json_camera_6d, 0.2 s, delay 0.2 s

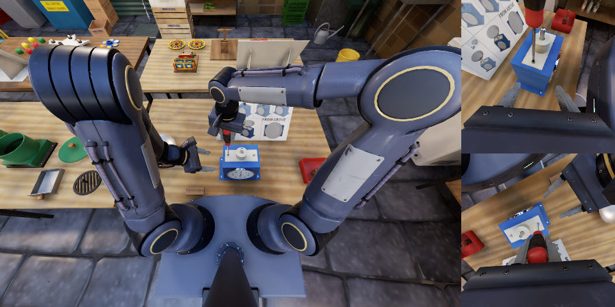R -12 -63 579, 0 47 88, -95 -28 15, 29. L -92 32 666, 66 16 73, 30 84 -45, 72. Base. Head 0 62. Camera 788, 0 -47 -88
{"right": {"position": [-0.012, -0.063, 0.579], "rotation": [-0.319, 0.838, -0.443, -0.948, -0.282, 0.149], "gripper": 0.029}, "left": {"position": [-0.092, 0.032, 0.666], "rotation": [0.684, -0.521, -0.510, 0.302, 0.839, -0.453], "gripper": 0.072}, "base": [0.000, 0.000, 0.000], "head": [0.000, 1.080]}

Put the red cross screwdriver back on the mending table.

{"right": {"position": [-0.012, -0.067, 0.572], "rotation": [-0.263, 0.853, -0.452, -0.965, -0.232, 0.124], "gripper": 0.000}, "left": {"position": [-0.123, 0.002, 0.634], "rotation": [0.668, -0.502, -0.550, 0.260, 0.849, -0.460], "gripper": 0.056}, "base": [0.000, 0.000, 0.000], "head": [0.001, 1.078]}
